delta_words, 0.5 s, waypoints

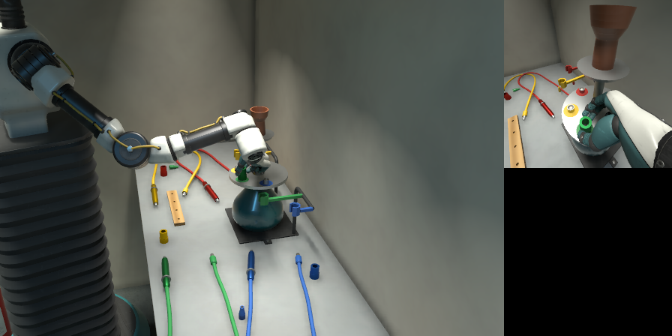R -22 699 1400, -42 84 35, 64 0 77, 27, tips 15 26 125, 23 67 126, 6 68 125, -10 40 66, -21 39 60. Base. Camera 922, 0 44 90, 100 -1 0

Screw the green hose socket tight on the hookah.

R down 1 near 1 cw 16 close 9t500501500i500489500m500495500r500500500l500500500 B500500500
